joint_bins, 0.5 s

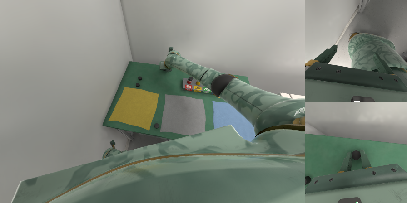R joints 56 24 -57 59 46 -62 -122, 678 -247 800, 57 -4 -82, -8 -100 0, 26. L joints -21 1 -12 91 15 -74 35, 178 183 559, 0 1 -100, 0 -100 -1, 110. Torso joints 334. Base. Camera 131 -16 1351, 46 -12 -88, -24 -97 0

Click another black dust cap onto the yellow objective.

133 151 139 181 151 76 154 2 128 128 128 128 128 128 128 255 128 128 128 128
